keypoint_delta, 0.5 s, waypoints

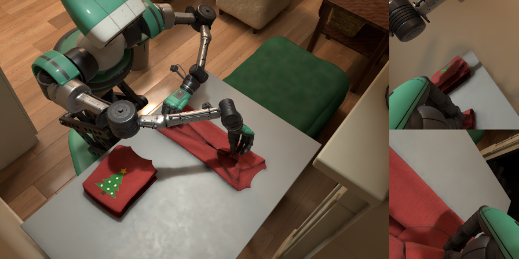R 205 1097 659, -3 89 -46, 67 36 65, 0, tips 15 39 124, 21 50 126, 6 49 125, -13 47 122, -28 49 109. L -57 1135 813, -30 87 -39, 54 49 69, 0, tips 13 -44 124, 21 -51 126, 3 -49 126, -13 -47 122, -28 -49 110. Base. Camera 1952, 4 83 56, 100 -5 0

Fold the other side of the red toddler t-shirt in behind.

R507529507500499500500499500t506535481i497478489m499491495r500500500l500500500 L503510503500500500500499500t507465480i497522489m502513493l500499500
